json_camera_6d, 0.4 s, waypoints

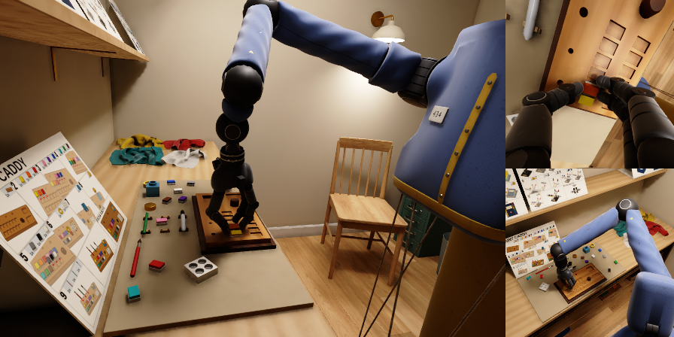R -55 143 786, -3 90 43, 83 -22 52, 22, tips 0 -22 176, 15 20 177, -15 24 179. Base. Camera 1237, 8 -95 -30
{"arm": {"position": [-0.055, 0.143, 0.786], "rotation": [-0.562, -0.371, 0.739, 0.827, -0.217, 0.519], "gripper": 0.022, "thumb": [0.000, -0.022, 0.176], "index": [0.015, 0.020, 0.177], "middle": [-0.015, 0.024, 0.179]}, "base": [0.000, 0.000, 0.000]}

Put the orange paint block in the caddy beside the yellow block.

{"arm": {"position": [-0.055, 0.143, 0.786], "rotation": [-0.561, -0.371, 0.740, 0.827, -0.216, 0.519], "gripper": 0.024, "thumb": [0.000, -0.025, 0.176], "index": [0.015, 0.022, 0.177], "middle": [-0.015, 0.025, 0.179]}, "base": [0.000, 0.000, 0.000]}
